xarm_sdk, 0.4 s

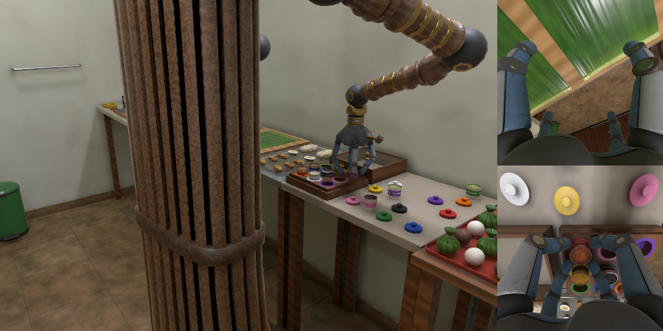R 588 -48 62, 0 0 -100, -57 82 0, 52, tips 0 -37 179, 37 0 179, 0 35 179, -34 0 179. L 617 736 163, 0 0 -100, 0 -100 0, 195, tips 0 110 179, 110 0 179, 0 -110 179, -110 0 179. Base. Camera -667 -752 581, 67 67 -34, 70 -71 -2
right.set_servo_cartesian([587.7, -47.8, 62.4, 179.9, -0.1, -144.9])
right.set_gripper_position(228)
right.move_thumb(0.0, -36.6, 179.2)
right.move_index(37.3, 0.1, 179.1)
right.move_middle(0.0, 35.4, 179.3)
right.move_ring(-34.3, -0.3, 178.7)
left.set_servo_cartesian([616.5, 736.4, 163.4, 180.0, 0.1, 0.0])
left.set_gripper_position(850)
left.move_thumb(0.0, 109.8, 178.8)
left.move_index(109.9, 0.0, 178.8)
left.move_middle(0.0, -109.8, 178.8)
left.move_ring(-109.8, 0.0, 178.8)
base.move(0.0, 0.0, 0.0)

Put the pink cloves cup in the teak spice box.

right.set_servo_cartesian([586.7, -48.7, 75.6, 179.9, -0.1, -144.9])
right.set_gripper_position(238)
right.move_thumb(0.0, -37.4, 179.2)
right.move_index(37.2, 0.1, 179.1)
right.move_middle(0.0, 37.1, 179.4)
right.move_ring(-36.2, -0.3, 178.8)
left.set_servo_cartesian([616.4, 736.4, 163.5, 180.0, 0.1, 0.0])
base.move(-0.1, 0.0, 0.0)
